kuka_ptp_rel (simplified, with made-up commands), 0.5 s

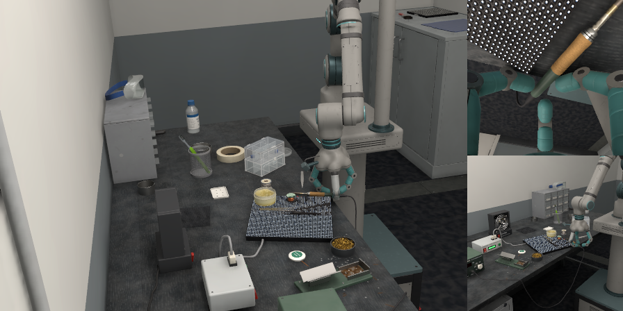R joints -74 0 36 114 8 30 171, 168 344 2, -7 1 -100, -25 -97 0, 32, tips 0 -26 161, 22 13 161, -22 13 161. Camera 735 1834 849, -14 -91 -40, -98 18 -6

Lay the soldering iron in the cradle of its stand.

PTP_REL {A1 -0.07, A2 0.61, A3 0.34, A4 -0.32, A5 0.14, A6 -0.62, A7 -0.09}
GRIP(27.1)
SET_thumb({thumb_x 0.0, thumb_y 5.5, thumb_z -0.2})
SET_index({index_x -2.6, index_y -2.5, index_z 0.2})
SET_middle({middle_x 4.9, middle_y -3.0, middle_z -1.1})
